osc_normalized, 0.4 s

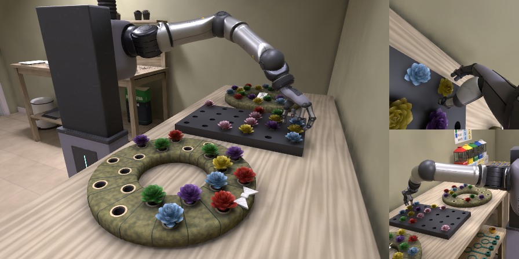R 33 -703 920, -1 0 -100, -34 -94 0, 54, tips 13 6 105, 20 72 105, 5 72 105, -8 34 55. Base. Camera -698 -695 1177, 84 38 -39, 41 -91 1

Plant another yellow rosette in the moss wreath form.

[0.002, 0.005, -0.021, 0.000, 0.000, 0.000, -0.09, 0.001, 0.015, 0.000, 0.000, -0.037, 0.000, 0.000, -0.009, 0.000, 0.000, 0.000, 0.000, 0.000, 0.000, 0.000]
